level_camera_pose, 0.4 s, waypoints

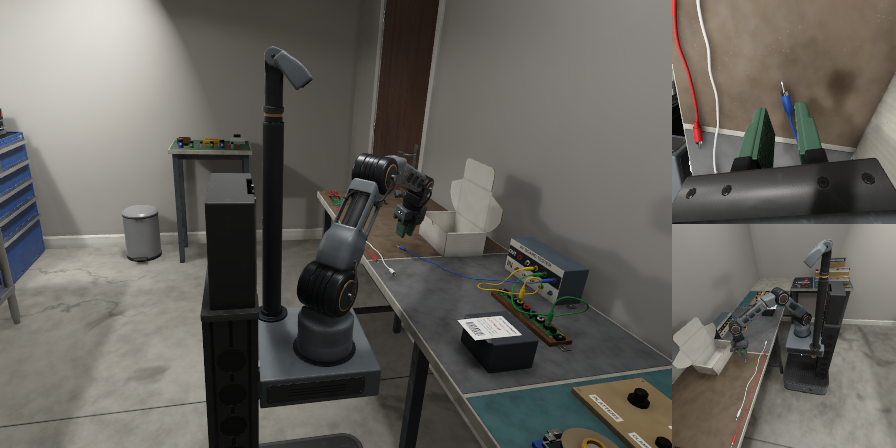R 269 527 1388, -12 97 21, 84 -1 54, 24. Base. Camera 598, 2 35 94, 100 -6 0
R567632597488597521584499554024 B500500500

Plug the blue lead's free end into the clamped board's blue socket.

R568645597486597520581499559024
